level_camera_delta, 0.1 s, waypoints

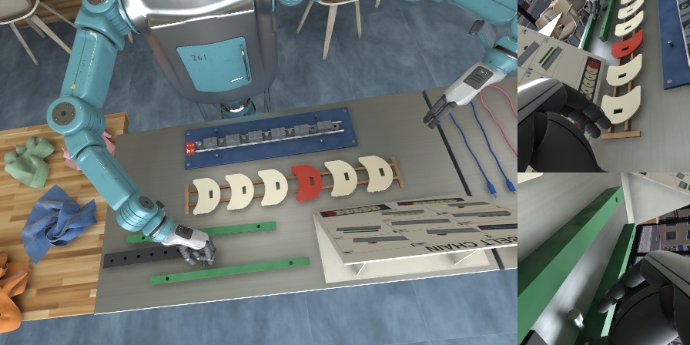R -227 704 25, 4 80 -60, 100 -3 2, 19, tips 16 23 124, 15 70 125, 7 44 74. L 412 582 382, 0 100 0, 75 0 67, 56, tips 15 -11 124, 21 -82 126, 4 -83 125. Base. Camera 736, -9 93 37, 100 10 0

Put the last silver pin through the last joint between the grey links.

R498498505495513503500t500500500i500500500m500500500 L500500500500499500501t500500500i500500500m500500500 B500500500
